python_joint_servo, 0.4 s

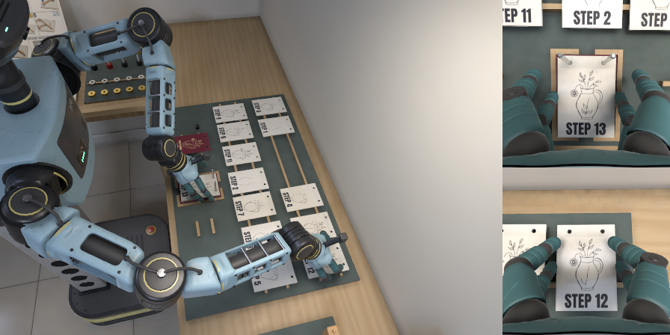R joints 75 42 -86 56 -107 45 -70, 710 -357 834, 58 0 -82, -1 -100 0, 57, tips 19 -39 131, 19 34 131, -19 47 131, -19 -48 131. L joints 110 -1 -121 110 -108 64 27, 403 -46 840, 44 0 -90, 0 -100 0, 111, tips 19 64 131, 19 -64 131, -19 -48 136, -19 49 136. Torso joints 641. Base. Camera 384 -607 1711, 17 55 -82, 97 -23 5
right.servo_j([1.313, 0.732, -1.494, 0.969, -1.876, 0.791, -1.226])
right.gripper.move(0.057)
right.move_thumb(0.019, -0.039, 0.131)
right.move_index(0.019, 0.034, 0.131)
right.move_middle(-0.019, 0.047, 0.131)
right.move_ring(-0.019, -0.048, 0.131)
left.servo_j([1.918, -0.017, -2.107, 1.923, -1.883, 1.115, 0.467])
left.gripper.move(0.111)
left.move_thumb(0.019, 0.064, 0.131)
left.move_index(0.019, -0.064, 0.131)
left.move_middle(-0.019, -0.048, 0.136)
left.move_ring(-0.019, 0.049, 0.136)
torso.move(0.641)
base.move(0.000, 0.000, 0.000)

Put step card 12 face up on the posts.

right.servo_j([1.312, 0.730, -1.493, 0.964, -1.873, 0.790, -1.229])
right.gripper.move(0.074)
right.move_thumb(0.019, -0.045, 0.131)
right.move_index(0.019, 0.046, 0.131)
right.move_middle(-0.019, 0.044, 0.131)
right.move_ring(-0.019, -0.043, 0.131)
left.servo_j([1.913, -0.020, -2.113, 1.918, -1.889, 1.112, 0.469])
left.gripper.move(0.112)
left.move_middle(-0.019, -0.058, 0.133)
left.move_ring(-0.019, 0.059, 0.133)
